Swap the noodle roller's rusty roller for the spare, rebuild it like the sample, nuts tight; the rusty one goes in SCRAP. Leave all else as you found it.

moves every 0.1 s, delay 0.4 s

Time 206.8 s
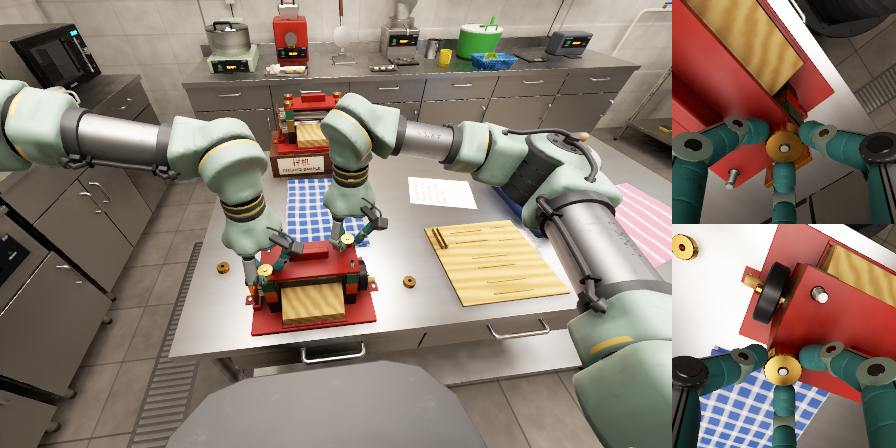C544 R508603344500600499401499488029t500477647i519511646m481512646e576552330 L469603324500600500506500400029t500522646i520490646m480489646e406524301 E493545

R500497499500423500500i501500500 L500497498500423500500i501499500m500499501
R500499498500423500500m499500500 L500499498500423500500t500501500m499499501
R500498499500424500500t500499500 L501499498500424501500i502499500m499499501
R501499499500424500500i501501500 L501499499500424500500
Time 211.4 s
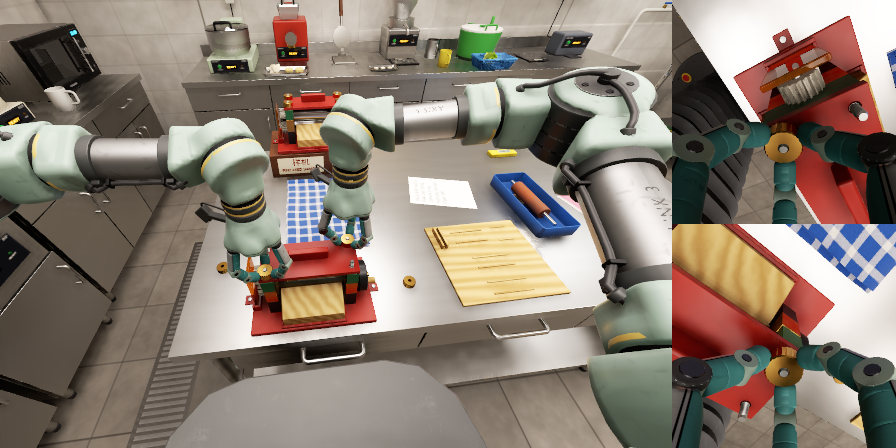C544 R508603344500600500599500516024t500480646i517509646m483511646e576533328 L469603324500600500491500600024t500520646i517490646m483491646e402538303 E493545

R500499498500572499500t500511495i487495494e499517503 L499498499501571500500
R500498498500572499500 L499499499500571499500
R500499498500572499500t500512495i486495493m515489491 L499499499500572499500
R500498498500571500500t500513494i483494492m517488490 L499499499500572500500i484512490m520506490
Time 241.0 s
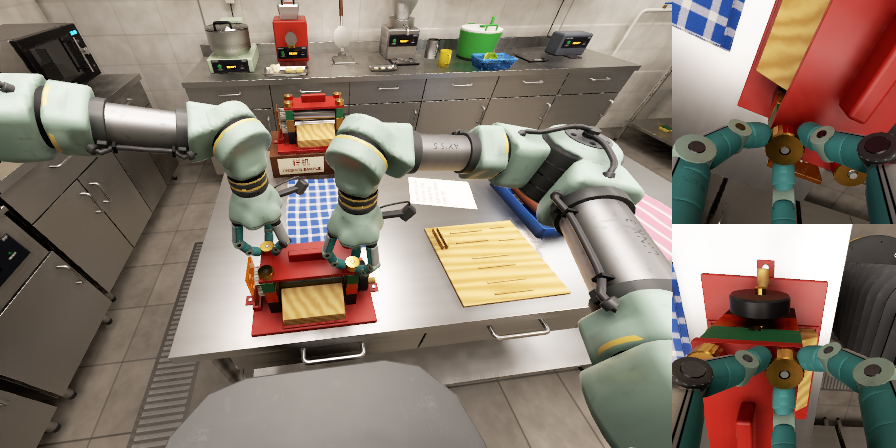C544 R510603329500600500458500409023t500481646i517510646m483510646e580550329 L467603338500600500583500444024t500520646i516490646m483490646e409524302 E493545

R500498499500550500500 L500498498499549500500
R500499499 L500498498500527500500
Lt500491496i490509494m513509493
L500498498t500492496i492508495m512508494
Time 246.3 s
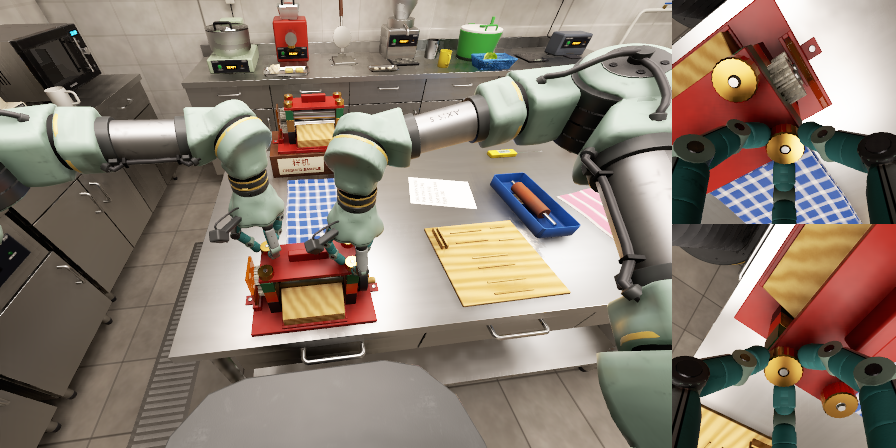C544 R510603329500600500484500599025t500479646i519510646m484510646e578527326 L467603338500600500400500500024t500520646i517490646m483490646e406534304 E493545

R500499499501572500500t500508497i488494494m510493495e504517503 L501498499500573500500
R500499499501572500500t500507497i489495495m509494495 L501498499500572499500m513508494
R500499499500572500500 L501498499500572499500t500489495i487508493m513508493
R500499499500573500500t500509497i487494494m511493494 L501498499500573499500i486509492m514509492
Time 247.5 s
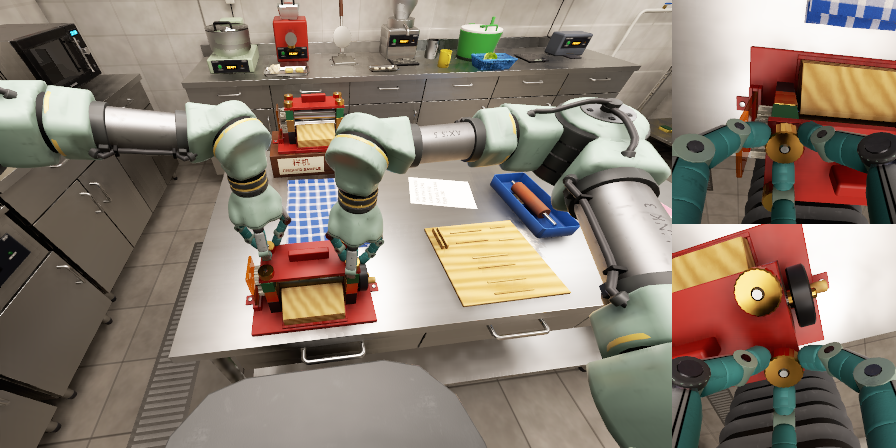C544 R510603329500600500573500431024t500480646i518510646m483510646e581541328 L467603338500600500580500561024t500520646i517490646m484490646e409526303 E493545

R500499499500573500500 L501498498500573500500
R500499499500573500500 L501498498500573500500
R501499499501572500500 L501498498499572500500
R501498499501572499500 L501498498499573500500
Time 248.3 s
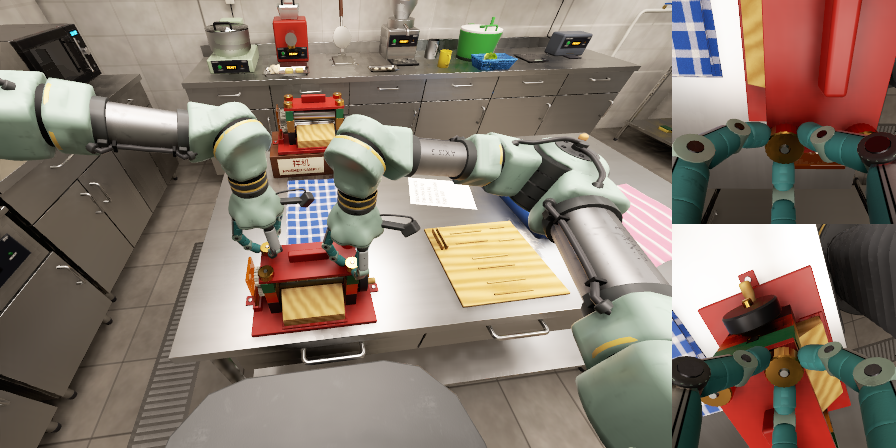C544 R510604329500600500425500434024t500480645i518510646m484510646e580555329 L467604339500600500553500415024t500520646i517490646m483490646e410523303 E493545

R501499499500509500500i488495494m508493495 L500498498
Rt500508496i486494493m510492494
Rt500510496i485493493m512491493
Rt500511495i484492491m514490492
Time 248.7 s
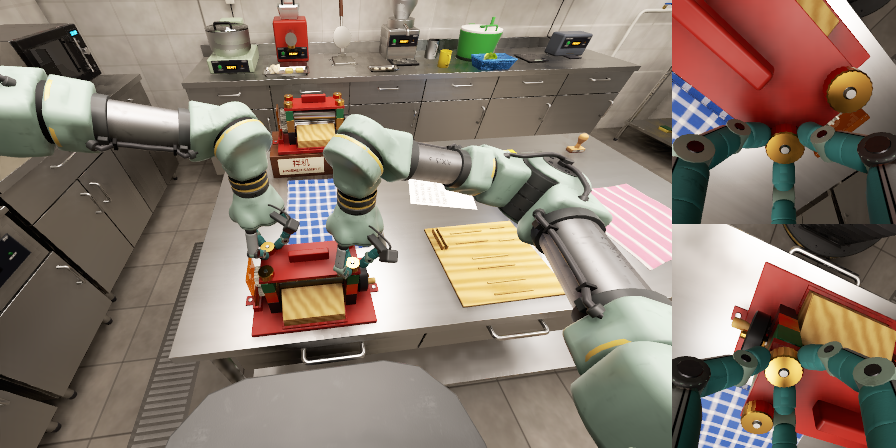C544 R510604329500600500400500505024t500480646i518510646m484510646e578561329 L467604338500600500479500402024t500520646i517490646m483490646e411522303 E493545

R501498499500496500500t500505498i492496497m507495497 L500498498500496500500t500494498i493505497m507505497
R501498499500490500500t500499500i500499500m500500501 L500498498500490500500t500500501i499500500m501500500
R501497499500474500500t500498500i501501500m499501500 L500497498500474500500t500502500i501499500m499499500
R500496499500453500500t500497500i502501500m498501500 L500496498500453500500t500503500i502499500m498499500e502500500
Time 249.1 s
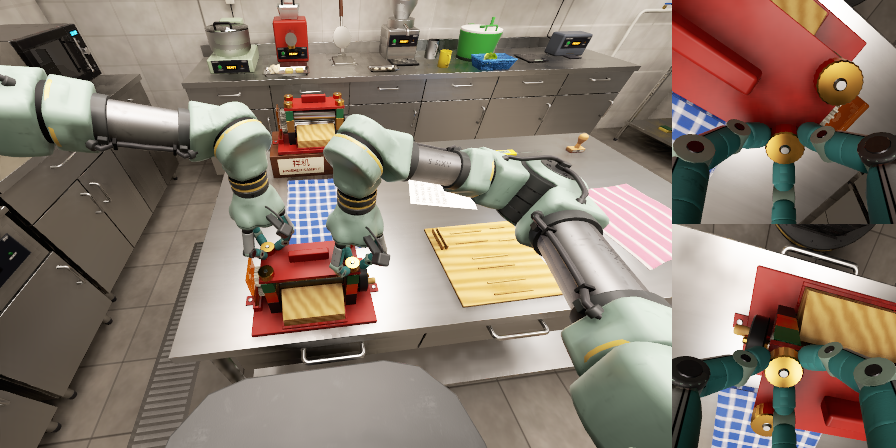C544 R510604329500600500401500513024t500480645i518510646m483510646e578562329 L467604338500600500470500404024t500520646i517490646m483490646e411522303 E493545

R500494498500436500500 L500494498500436500500t500502499
R500493498500426500500t500499500 L500493498500426500500
R500493498500424500500t500501500 L500493499500424500500
R500494499500423500500t500501500m500500499 L500494499500423500500
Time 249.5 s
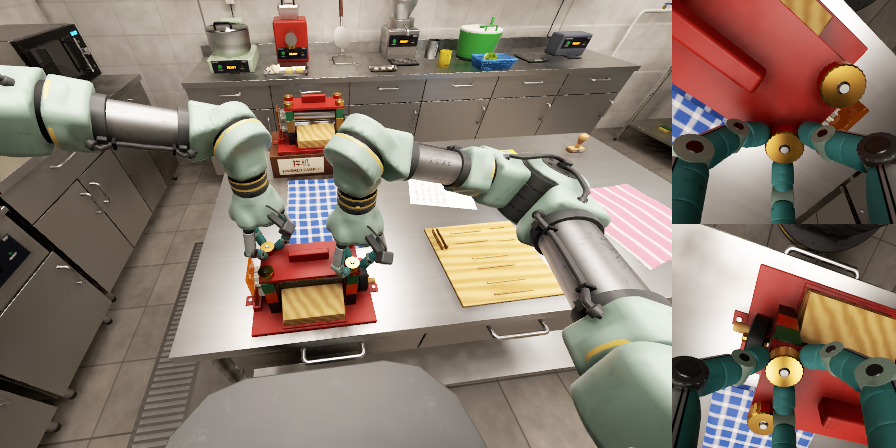C544 R510604329500600500400500504027t500478646i519511647m482510647e578561329 L467604338500600500480500402027t500521647i518489646m482488647e411522303 E493545

R500495499500423500500t500500501i501500500m499501500 L500496499500423500500
R500497499500423500500t500498501m498501500 L500497499500422500500i501499500m499500500
R500498499500423501500 L500498499500422500500t500501501i502499500m498500500
R500499499500423500500 L500499499500423500500
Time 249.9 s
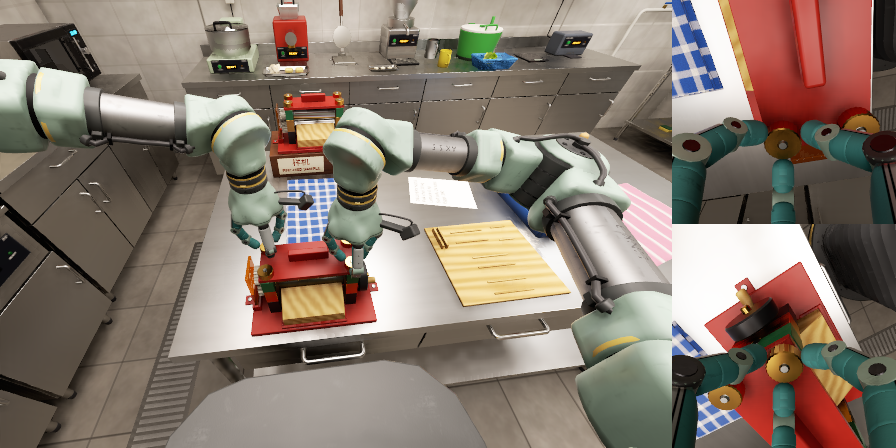C544 R510601329500600500426500433030t500477646i520512647m481511646e579552329 L467601338500600500554500416030t500523646i519488646m480488647e410521302 E493545

R501498499500423500500t500499500i501501500e502485498 L500499499500423500500t500501501
R500499499500423500500 L500499498500423500500t500501500
R500499498500423500500 L500499498500423500500
R500499499500423500500 L501499498500423500500
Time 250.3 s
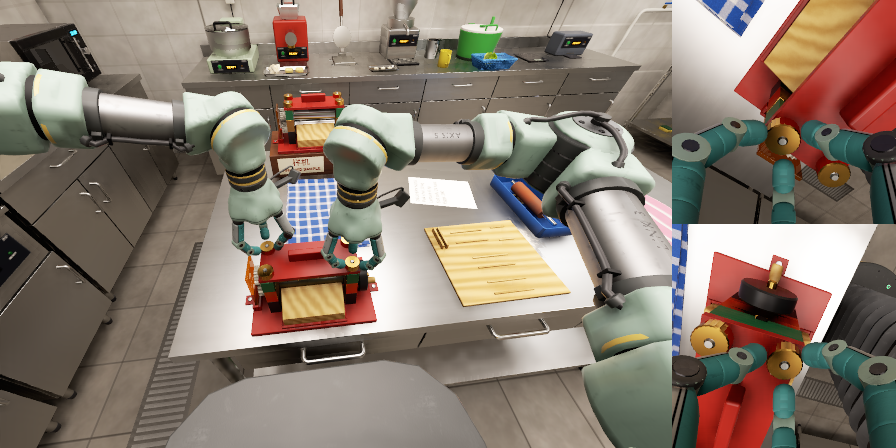C544 R510601329500600500505500400032t500476647i521512647m479512646e580544328 L467601338500600500599500489031t500523646i520488646m480488647e410522302 E493545

R500498499500422500500 L501499499500423500500
R500498499500422500500 L501499499500422500500
R500499499499423500500 L500500499500422501500e500506502
R500501499500423500500 L500500499500422501500
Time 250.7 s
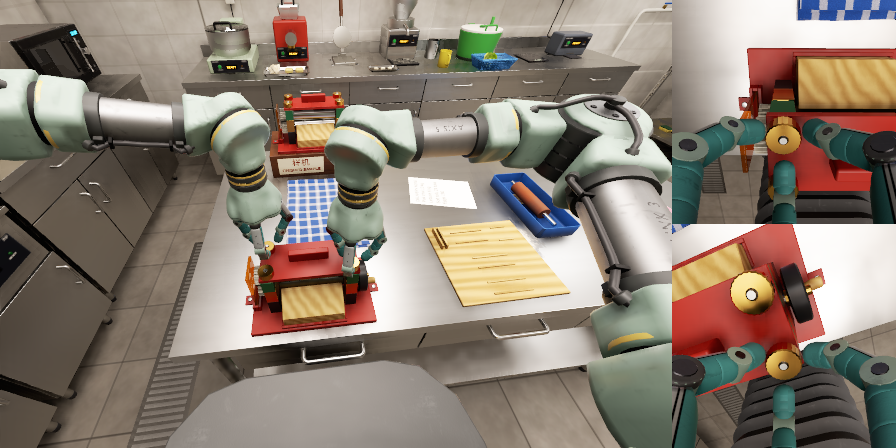C544 R510601329500600500580500441034t500475647i522513647m479512646e580539328 L467601338500600500572500570033t500525646i521487646m479488647e409524302 E493545

R500503499500423500500 L500502499500423500500
R501504498500423500500 L500504499500423500500
R501504498500423500500 L500504499500423500500
R500503499500423500500 L500503499500423500500
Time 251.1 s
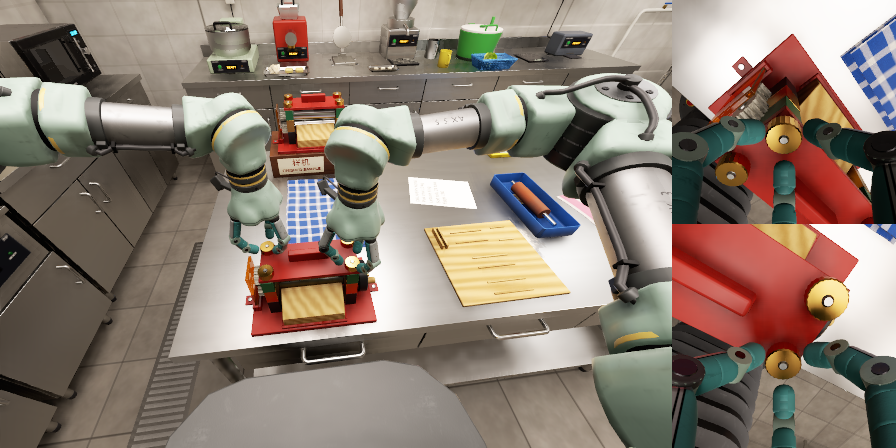C544 R510601329500600500597500525034t500475647i522513647m479512646e580533327 L467601338500600500491500600033t500525646i521487646m479488647e408527303 E493545

R500502499500423500500 L500502498500423500500
R500500499500423500500 L500501498500423500500
R500499499500436500500 L500500498500436500500
R500499499500459500500 L500499499500459500500
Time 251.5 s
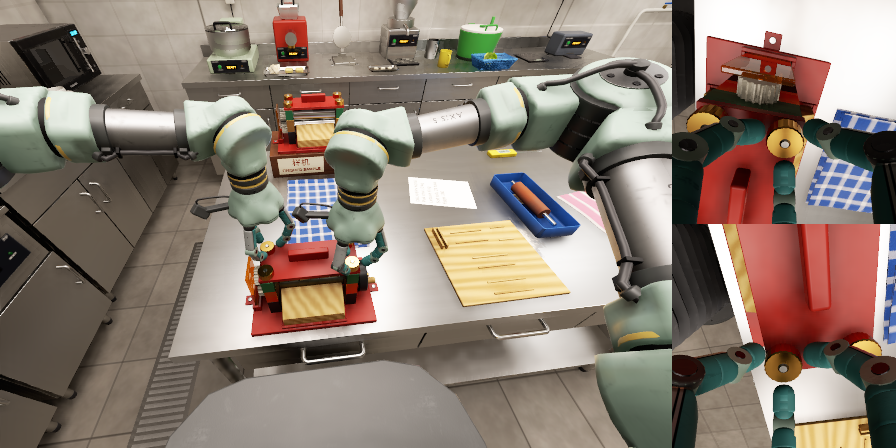C544 R510602329500600500542500591034t500475647i522513647m479512646e579530326 L467602338500600500417500556033t500525646i521487646m479488647e408530304 E493545

hold
hold
hold
hold
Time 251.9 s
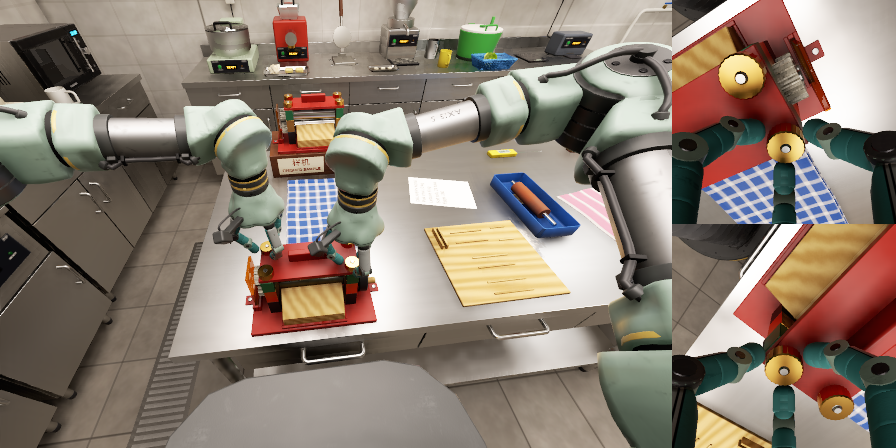C544 R510603329500600500459500591034t500475647i522513647m479512646e578526325 L467603338500600500403500474033t500525646i521487646m479488647e406534304 E493545

Rt500505500i496497500m503498500 L500499498500501500500t500496500i496502500m504502500
R500499498500502500500 L500499498500502500500
Rt500505500i496497500m503498500 Lt500496500i496502500m505502500
R500499499500503500500t500500499i499500500m504498501 L501498499500503500500i499501500m501500500
Rt500504498i495497497m504498498 Lt500496498i495504497m507504497
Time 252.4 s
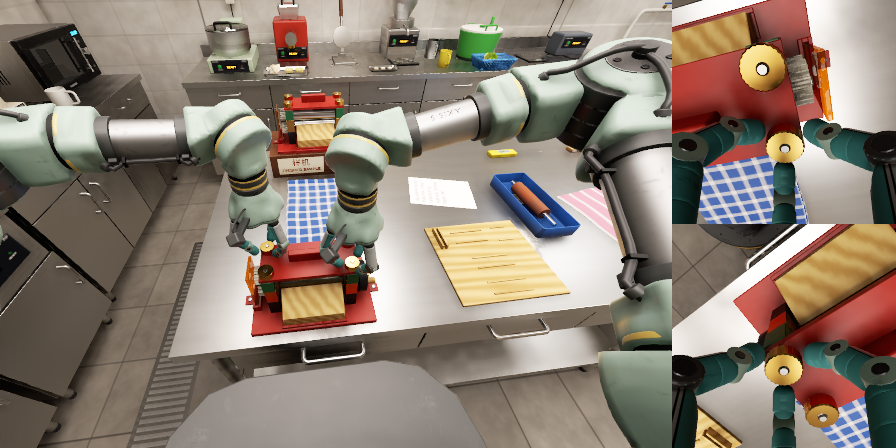C544 R510603329500600500445500583034t500475647i522513647m479512646e578526325 L467603338500600500409500459033t500525646i521487646m479488647e406535304 E493545

R500499499500506500500t500510495i487492493m511494494 L501499499500506500500t500492497i489507495m512507494
R500499498500525500500t500513495i485491492m513493492 L500499499500525500500t500489495i486508493m515509492
R500498498500547500500i486492493 L500498499500547500500i487507494m514508493
R500498499500564500500t500511496m511492494 L500498499501564500500i488507494m514507493
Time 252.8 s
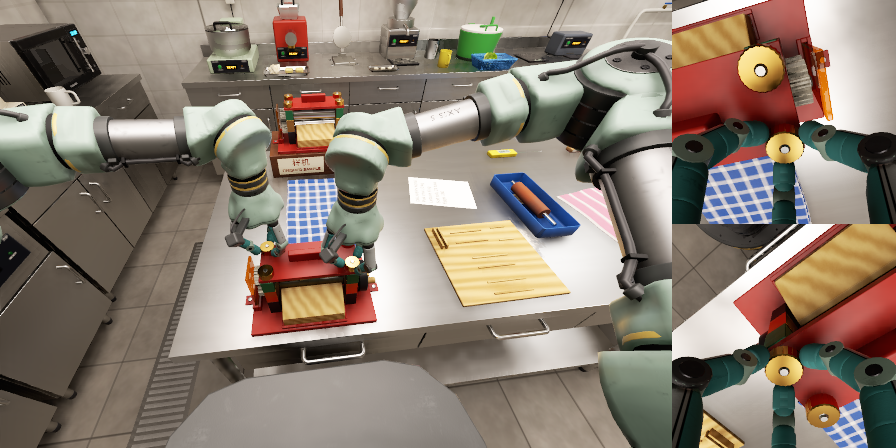C544 R510603329500600500447500585027t500478647i519511647m482510647e578526325 L467603338500600500408500461027t500521647i518489647m481489647e406535304 E493545

R500498499500570500500 L500498499501570500500
R500498499500572500500 L500498499501572500500t500489495i488508493m515507492e504488499
R500498499501572500500 L500498499500572500500t500488494i485508492m516509491
R500498499501572500500e503515503 L501498499500572500500t500489495i487507493m514508492
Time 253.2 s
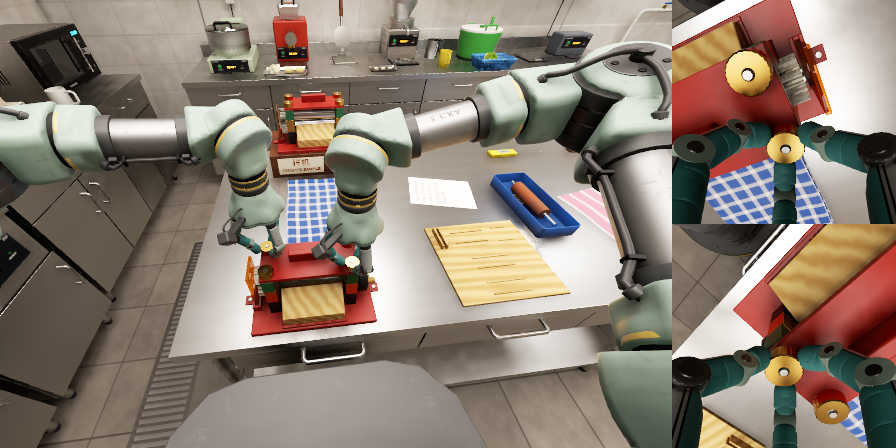C544 R510603329500600500467500594024t500480646i518510646m484511645e578527326 L467603338500600499402500483024t500520646i516490646m482491646e407534304 E493545

R500498499501572500500 L501498499500572500500
R500498499500573500500 L501498499500573500500m514508493
R500498499500573500500t500512495i487491493m512491493 L501498499500573500500t500488495i485508492m516509492
R500498499500573500500t500513494i485489492m514490492 L501498499500573500500t500486494i483510491m518510490
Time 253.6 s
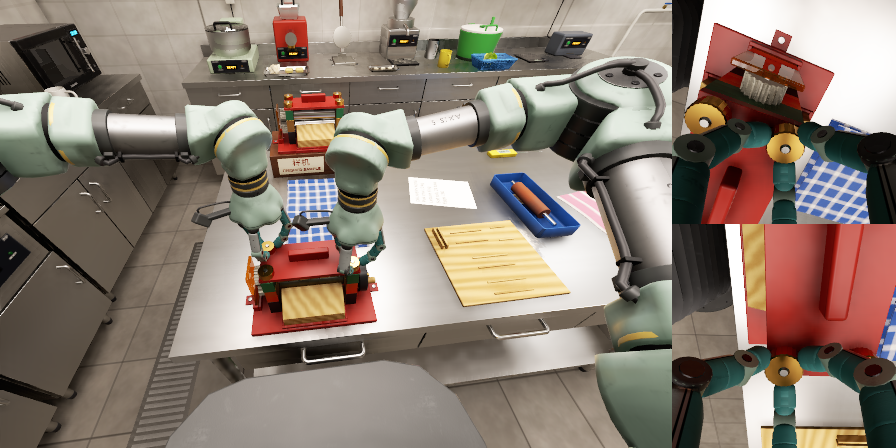C544 R510603329500600499545501589024t500480646i517511646m483510646e579530326 L467603338500600500419500559024t500520646i517490646m483490646e408530304 E493545

R500498499501572500500t500515493i483488490m516489490 L502498499500572500500t500486493i482510490m519511489
R500498499501572500500t500513494i485489492m514490492 L502498498500572500500
R500498499500572500500t500514493i483488490m516488490 L502498498500572499500
R500498499500572500500t500515493m517488490 L502498498500573499500
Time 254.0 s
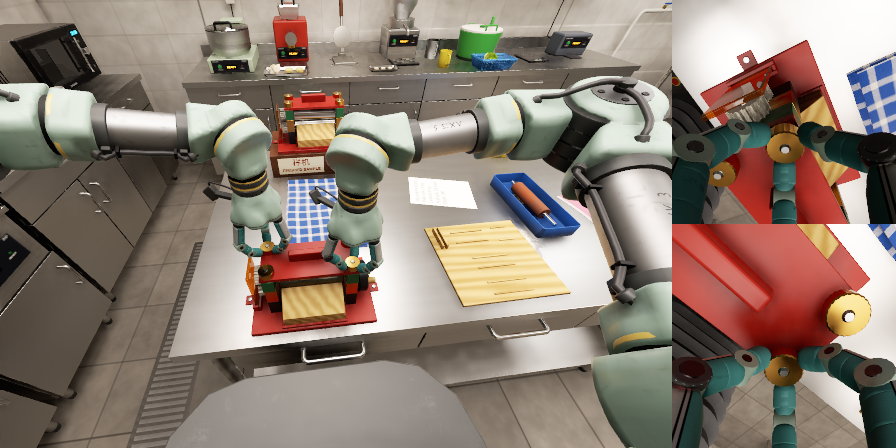C544 R510603329500600499596500527024t500480646i517511646m483510646e580535327 L467603338499600500489500599024t500520646i517490646m483490646e409527303 E493545

R501498499500573500500 L502498498500573500500
R501498499500573500500e499520502 L502498498500573500500
R501498499500573500500 L501498497500573500500
R501499499500572500500 L501498497500572500500
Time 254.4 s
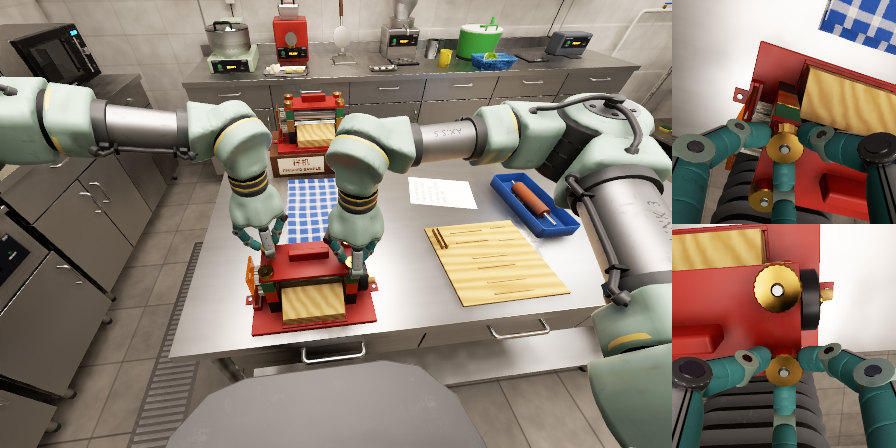C544 R510603329499600500585500447023t500481646i517511646m483510646e581540328 L467603338500600500566500575023t500520645i517490646m483490646e409525303 E493545

R501498499500572499500 L501498497500572500500
R501498499500572499500 L501498497500572500500
R501498499500572499500i482487490m516487490 L501498497499573500500
R501498499500573500500 L501498497499573500500
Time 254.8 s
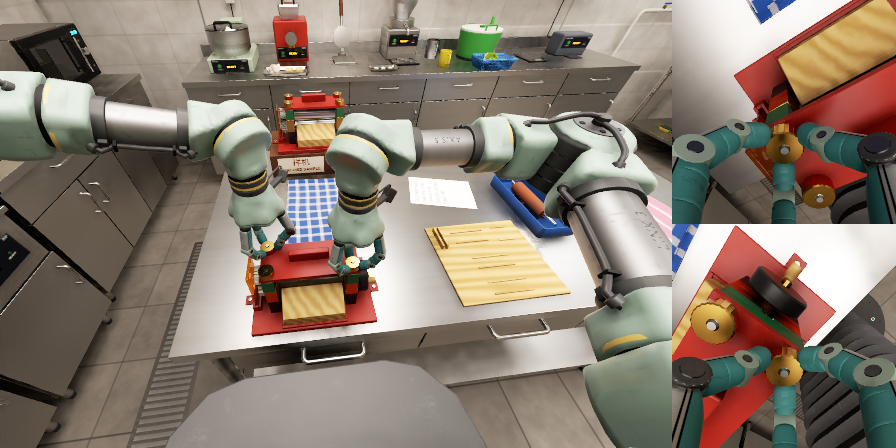C544 R510603329499600500518500402023t500481646i517510646m484510646e581546328 L467603339500600500600500502023t500519645i517490646m483490646e410523303 E493545

R501499499501573500500e496524500 L500498498499573500500
R501499498500573500500 L500498498500572500500
R501498498500568500500 L500498498500568500500
R501499498500549500500i480489489m514484490 L500499498500549500500
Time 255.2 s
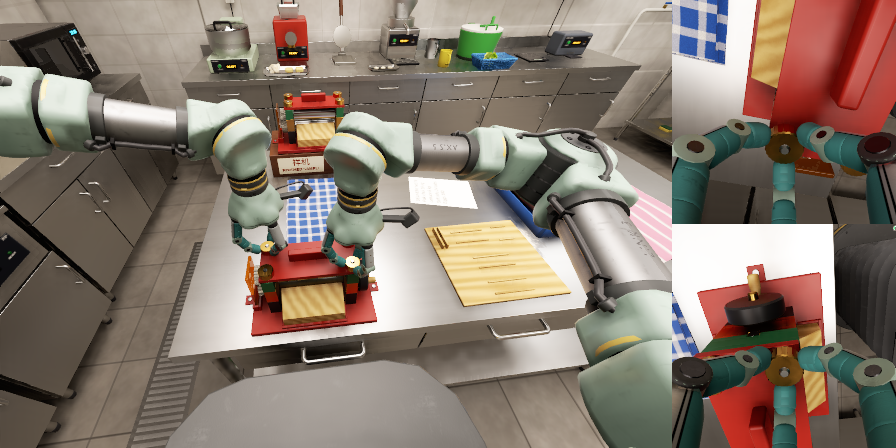C544 R510603329500600500440500420023t500481646i517511646m484510646e580552329 L467603338500600500569500428023t500519645i517490646m483490646e410522302 E493545

R500499497500527499500i478492489m512482490 L499498498500528500500i487513491m522507489
R500499498500496500500 L500499498500496500500i490514492m524504489
R499499498i476495489 Li490516491m525503488
Ri476496489m513488491
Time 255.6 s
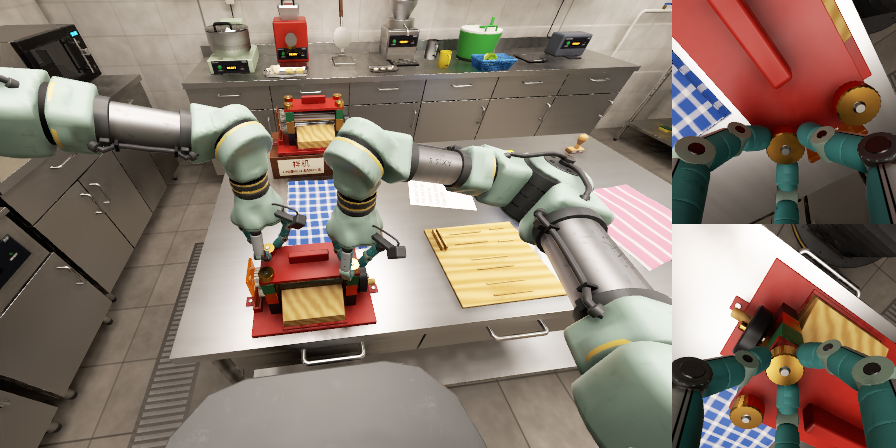C544 R510605329500600500401500489023t500481646i519508646m486513645e578561328 L468605338500600500495500400023t500520645i514488645m480493646e411522303 E493545

hold
Ri476494488m515491491
Li487516490m523504489
Lt500487494i486514491m521506490
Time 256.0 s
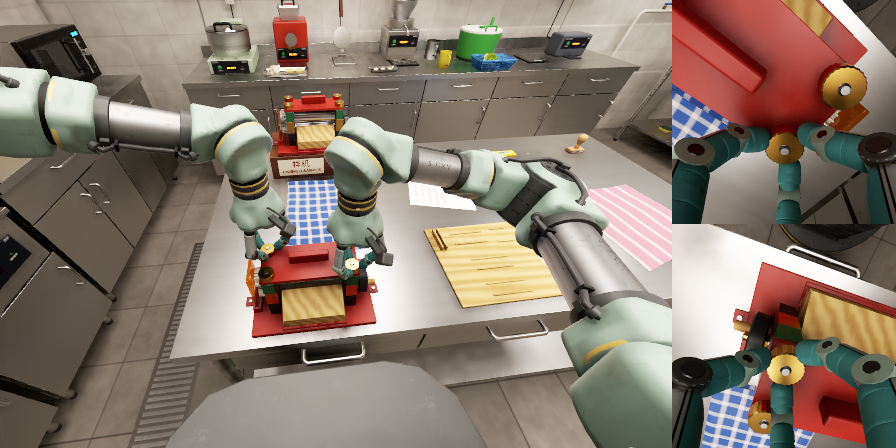C544 R510605329500600500400500504023t500481646i520507646m484507645e578562329 L467605338500600499480500402023t500520645i514488645m481494646e411522303 E493545

L502498498500496500500t500493497i494507496m510502496
L501498499500489500500t500501500i500500501m500500501
L500497499500474500500t500502500i501499500m499499500
Ri476495488m515492492 L500495499500456500500t500502500i502499500m498499500
L499495499500441500500
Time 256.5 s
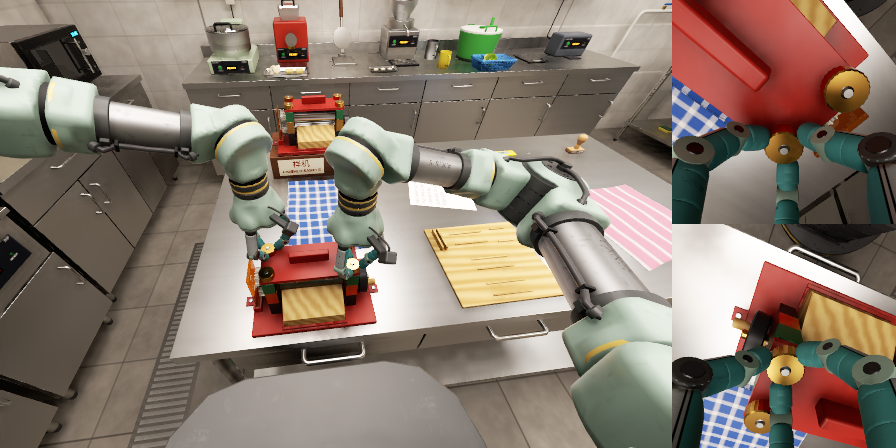C544 R510605329500600500400500501023t500481646i520508646m484507645e578562329 L467605338500600500483500401023t500520645i515488645m481493646e411522303 E493545

L499496499500434500500m500500499
L499499498500431500500m501501499
L499502498500431500500
L499502498500431500500
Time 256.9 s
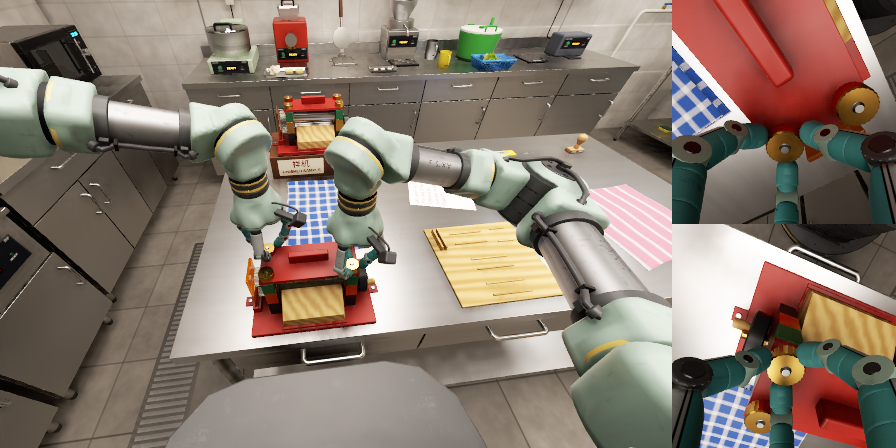C544 R510605329500600500400500501023t500481646i519508646m483507645e578562329 L467604338500600500515500401029t500522646i517487646m479491647e410522303 E493545

L499501499500431500500
Rt501514493i476496488m516492491 L500499499501445500500
L500499499500466500500
Lt500501500i501500500m499498500
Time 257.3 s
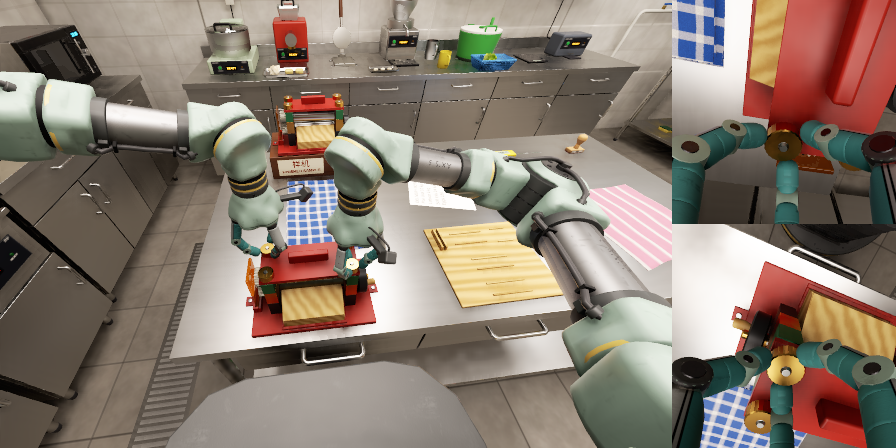C544 R510605330500600500400500501023t500481646i519508646m483507645e578562329 L467604338501600500580499441029t500523646i518487646m479491646e409524303 E493545

Li502500500
hold
Lt500501501i502500501m500498501
Rt501514493i475496488m517493491 Lt500501501
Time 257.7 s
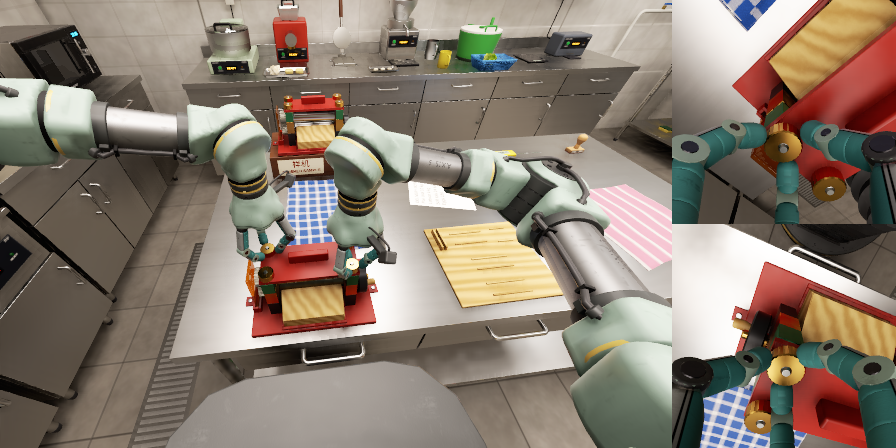C544 R510605329500600500400500501023t500482646i519508646m484507645e578562329 L467604339500600500600500494029t500523646i518487646m479491646e409525303 E493545

Li502501501
Lt500495500i497503500m505502500
L499499498501501500500i496503500
L499499498501502500500t500495500i496503500m505502500
Lt500499499i498501499m503501498
Rt501513494i475496488 L499499499500503500500t500493497i492505496m509505495
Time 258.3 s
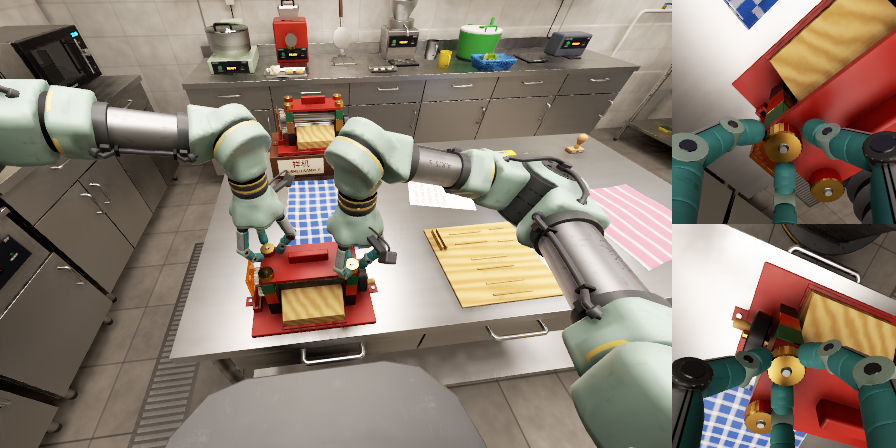C544 R510605329500600500400500501022t500482646i519509646m484508645e578562329 L467604339501600500600499496033t500524647i521487647m478488647e409526303 E493545

Lt500488494i486508492m515509491
L499499499500513500500t500486493i483510490m518510490
L499498499500533500500
L499498499500554500500
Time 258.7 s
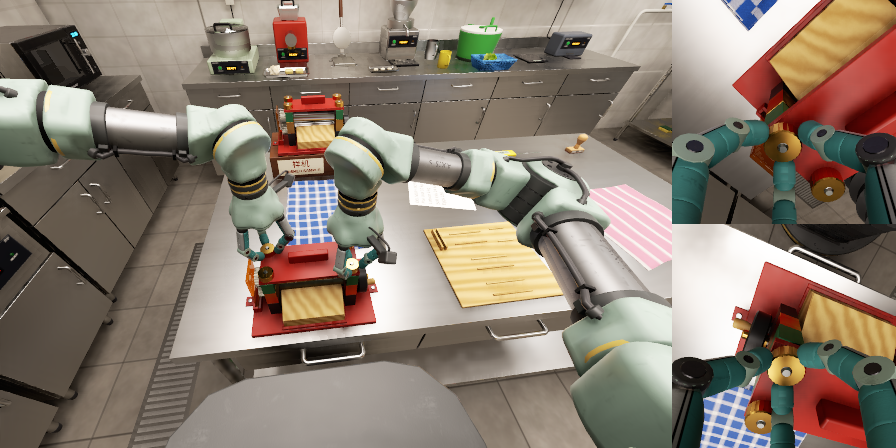C544 R510605330500600500400500501022t500482646i519509646m484508645e578562329 L467604338500600501600500494026t500521647i518489647m482490647e408526303 E493545

L499498499500567500500t500485493i484512490m521508489
Rt501513494i474497487m517493491 L499498499500571500500i485515491m522505490
Rt501512494 L499498499500573500500t500486494i488518491m523500491
L499497499500566500500i491522491m524496491
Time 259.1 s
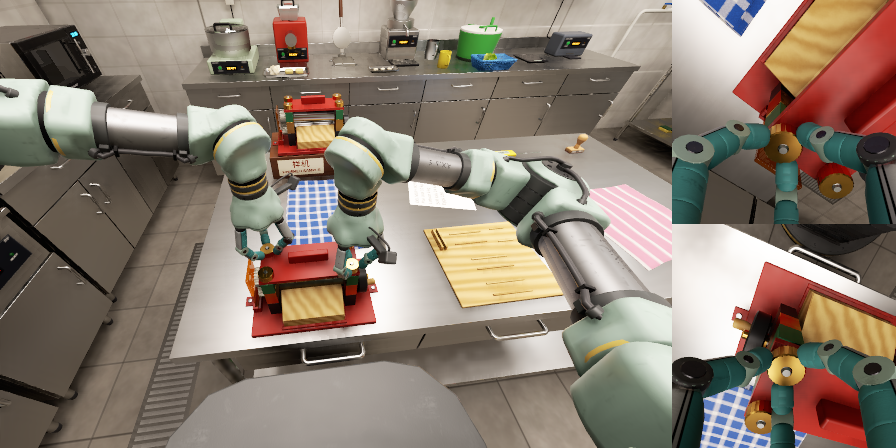C544 R510605329500600500400500501022t500482646i519509646m484508645e578562329 L467605338500600500596500473023t500519645i516488645m481493646e409525303 E493545

R499499499 L499499499500479500500i493524491m525494491
Lt500486493i494528490m523490492
Li494529490m520493492
hold
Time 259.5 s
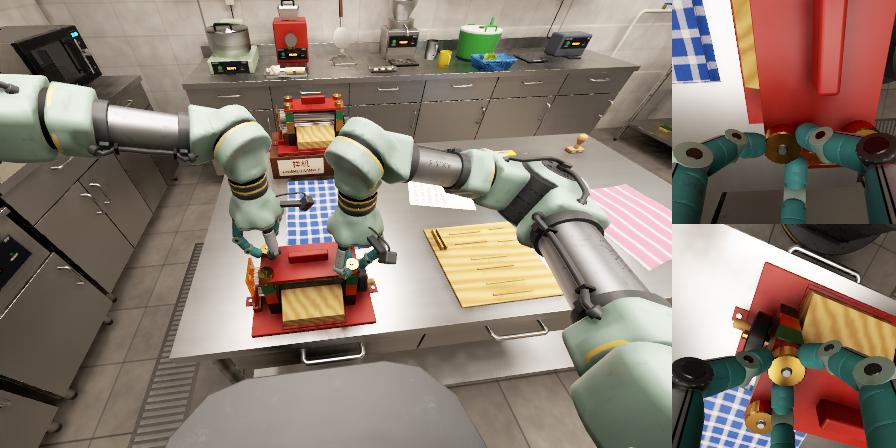C544 R510605330500600500400500501023t500482646i519509646m484508645e578562329 L467605338500600499548499412023t500519645i510482645m481501645e409524303 E493545

Rt501513494i474495486m518495491 Lm510504494
Li485523488m506508496
Rt501513494i476494487 Lm504509497
hold
